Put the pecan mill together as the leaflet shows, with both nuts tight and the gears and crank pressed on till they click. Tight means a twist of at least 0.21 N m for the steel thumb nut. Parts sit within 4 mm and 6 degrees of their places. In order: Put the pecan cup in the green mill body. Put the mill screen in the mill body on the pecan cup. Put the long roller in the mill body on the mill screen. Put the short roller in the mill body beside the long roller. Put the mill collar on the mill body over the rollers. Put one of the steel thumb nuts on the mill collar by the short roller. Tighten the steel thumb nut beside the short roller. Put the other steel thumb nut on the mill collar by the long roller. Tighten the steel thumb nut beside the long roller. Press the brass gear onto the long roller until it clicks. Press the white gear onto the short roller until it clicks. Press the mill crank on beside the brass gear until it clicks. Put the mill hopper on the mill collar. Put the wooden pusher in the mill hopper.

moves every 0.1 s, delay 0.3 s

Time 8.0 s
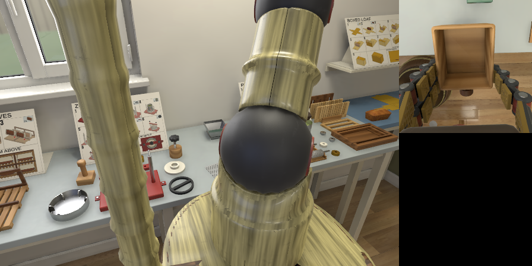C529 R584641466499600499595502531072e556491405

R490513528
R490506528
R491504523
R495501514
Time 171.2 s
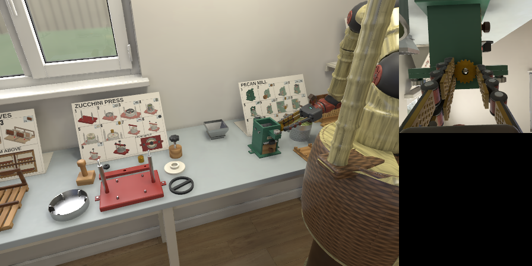C529 R596643516409531472530500405031e650523499

R500500498
R501500498
hold
R500498499
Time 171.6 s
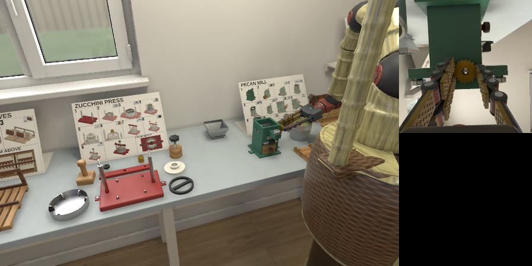C529 R596643516409531472530500404031e650523499

hold
hold
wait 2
R499497498
hold
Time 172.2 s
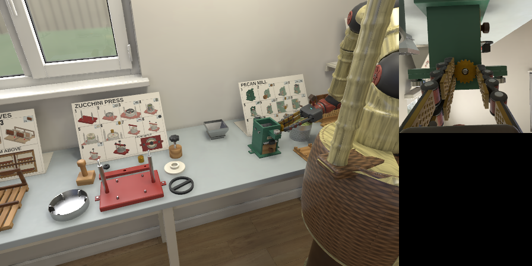C529 R596643516409531472530500404031e650523499

hold
hold
hold
R499499499
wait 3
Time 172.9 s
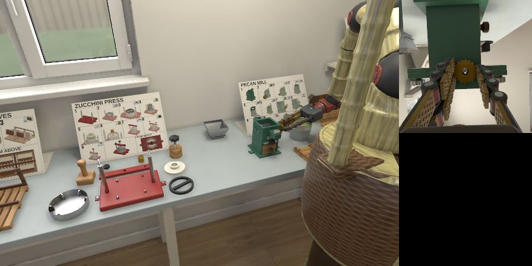C529 R596643516409531472530500404031e650523499

R498498498
hold
R497498498
hold
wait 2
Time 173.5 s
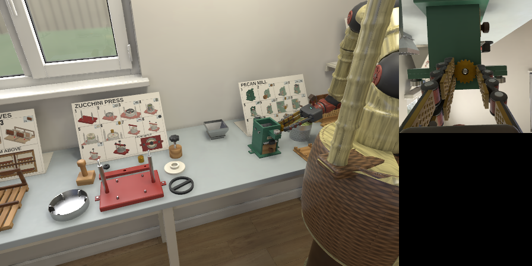C529 R596643516409531472530500404031e650523499

R499499499
hold
hold
hold
hold
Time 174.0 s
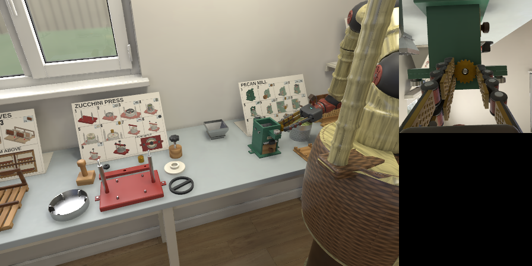C529 R596643516409531472530500404031e650523499

R499499498
hold
hold
R499498499
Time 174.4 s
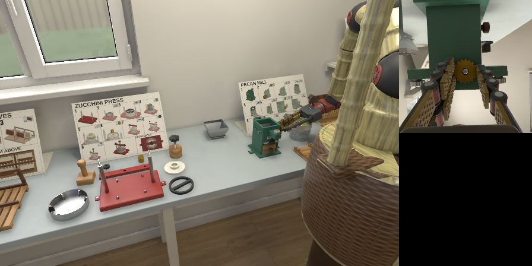C529 R596643516409531472530500405031e650523499

R498498499
hold
R498498498
hold
hold
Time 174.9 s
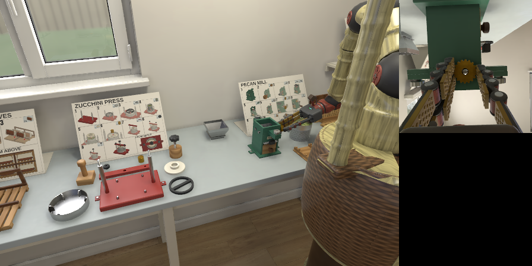C529 R596643516409531472530500404031e650523499

hold
R496498498
R493498497
R492498497
R493498497
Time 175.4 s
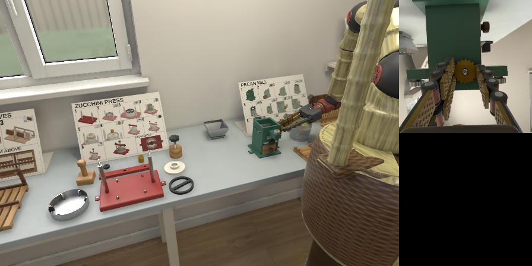C529 R595643515409531472530500404031e649523499

R494498497
R495499497
hold
hold
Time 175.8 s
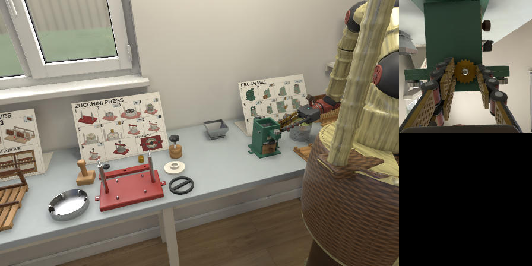C529 R593643515409531472530500404031e648522499

R499498498
R502498499
R504498500
R506498500
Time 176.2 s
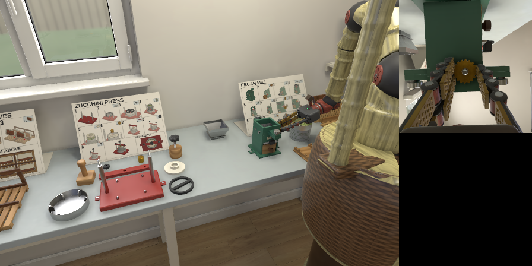C529 R593643515409531472529500404031e647522499

hold
hold
R503498500501500500510
R503498500501500500508
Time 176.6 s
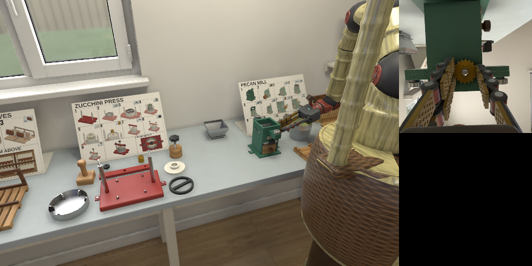C529 R593643515409530472529500404031e648523499

hold
hold
hold
hold
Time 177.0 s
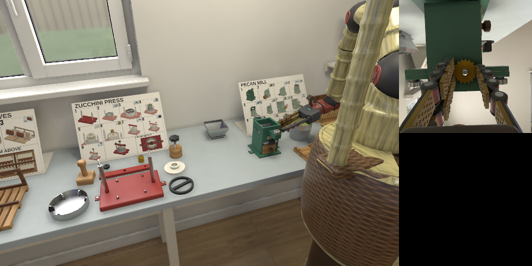C529 R594643515409531472529500404034e648523499

hold
hold
hold
hold
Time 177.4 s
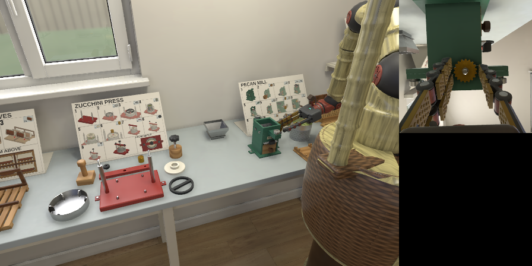C529 R595643515409531472529500404040e649523499

R514494503
R526487506500500498512
R525475506500500492500
R514466502501500486500
R505460500502500481500
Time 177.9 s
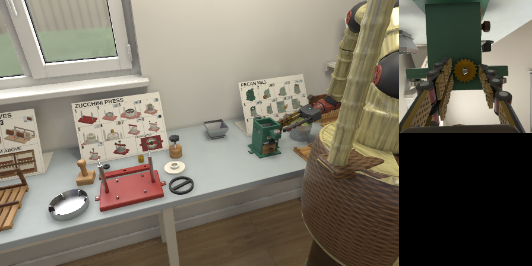C529 R596643516409531472529500404040e650523499

R500459498502501479500
R500459499502501479500
R502462499502501480500
R506469500502501480500
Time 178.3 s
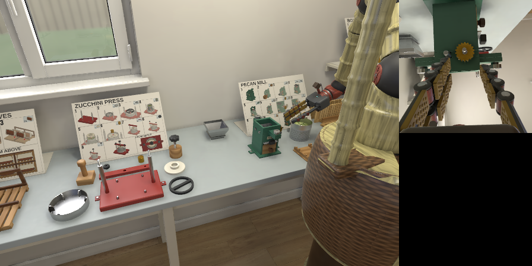C529 R604631518415546474528497404047e650504492

R510478499502501480500
R516489498502501480500
R521499497502501480500
R527510497502502480500
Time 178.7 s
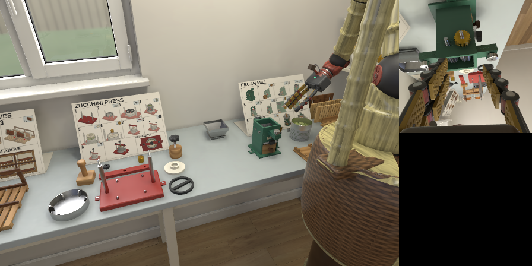C529 R605617518432570478524493403052e641479478

R531518496503502479500
R533522495503502479500
R533523496503502479500
R532524496503502479500
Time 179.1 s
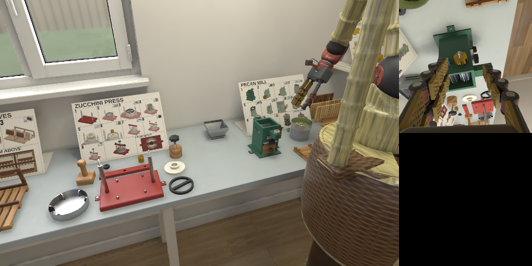C529 R613616517453587482519490402052e636470469

R530526497504502479500
R527528497504502479500
R524530497504502479500
R520533498505502479500
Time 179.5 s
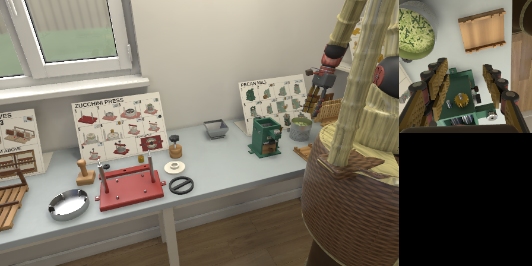C529 R627626516480597488513490401052e634469469

R516535499505502480500
R513535499505502481500
R513533499505502482500
R512530499505501486500
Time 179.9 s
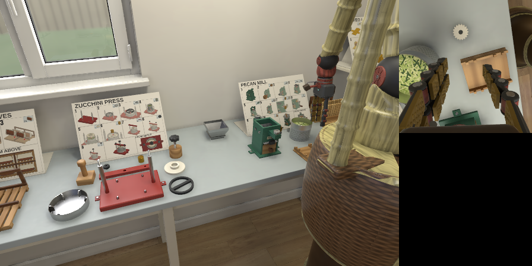C529 R638638516507600494508493401052e629475474

R510525499503501492500
R506515498502500496500
R503505499
hold
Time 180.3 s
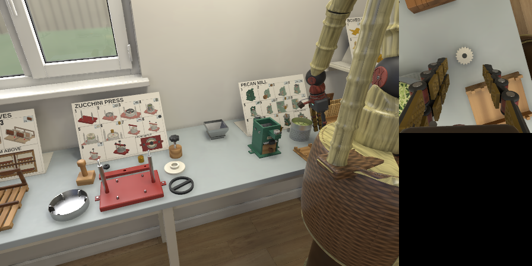C529 R643652517530595500504499400052e623488477

R500499498500500500500
R500499498
hold
R501500499
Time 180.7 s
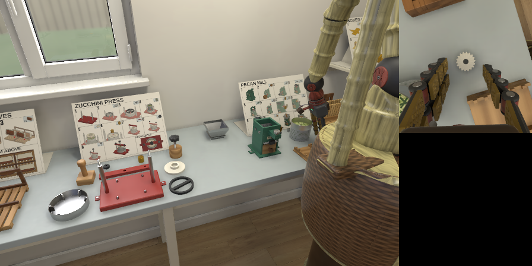C529 R644656517533594502504500400052e622492478

R504508498
R506516498
R507519498
R506517499
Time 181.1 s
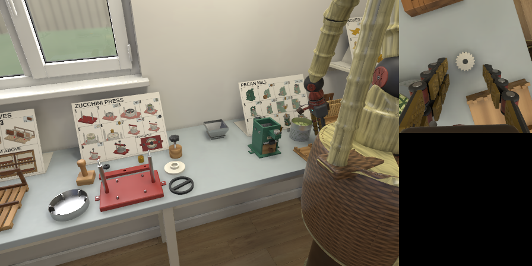C529 R644657517533594501504500400052e623493478

R506515499
R505513499
R503507499
R501501499
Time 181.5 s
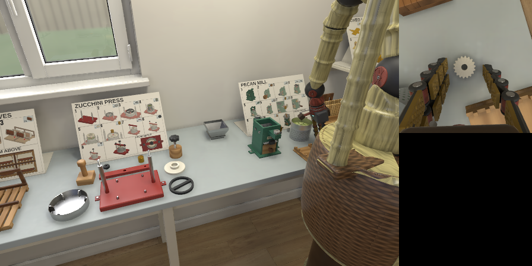C529 R647665516533594501504500400052e624499480

hold
R500498498501500500472
R500499499
hold
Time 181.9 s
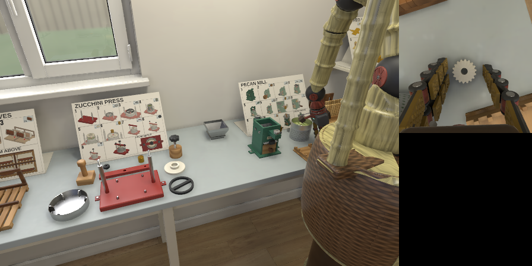C529 R648668516533594501504500400052e625503481

hold
hold
hold
hold
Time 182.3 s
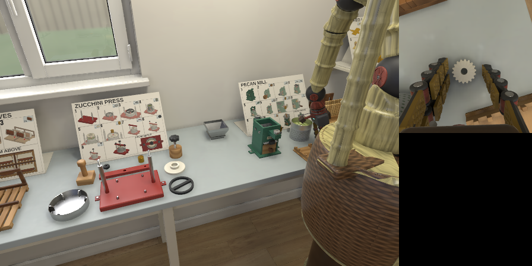C529 R648668516533594502504500400047e625503481

hold
hold
hold
R500498499500500500490
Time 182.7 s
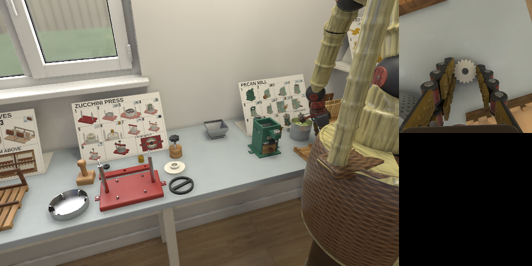C529 R648668516533594502504500400032e625503481

hold
hold
hold
hold
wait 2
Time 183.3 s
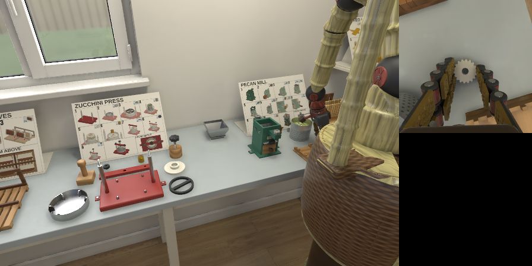C529 R648668516533594502504500400031e625503481

hold
R501499499
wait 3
R495484499
R490470498499500502500
R486461498497499508500
R486462497495498515500
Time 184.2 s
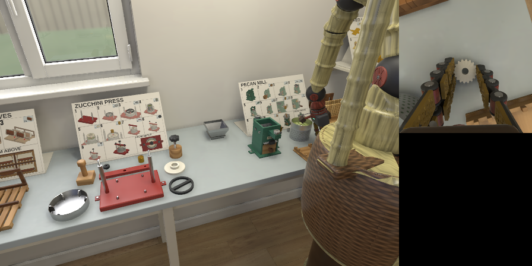C529 R648668516533594502504500400031e625503481

R488465499495498518500
R490468499495498518500
R490468498494498519500
R488465498495497520500
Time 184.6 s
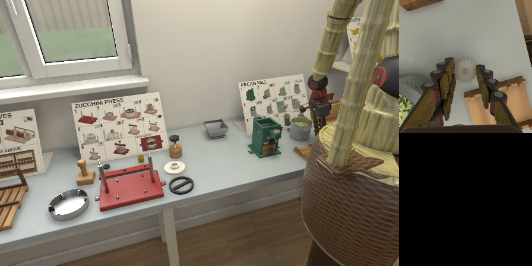C529 R643654516523597499506498400031e626489479

R486463498495497521500
R485463498496497521500
R484465499496498521500
R483468501496498521500
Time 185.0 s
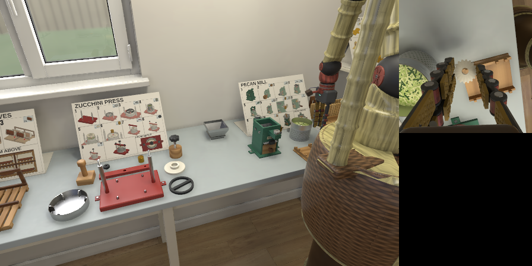C529 R638641516498600492510492401031e634476478

R481475503496497522500
R478482505496497522500
R474492507496498521500
R471499509497498521500
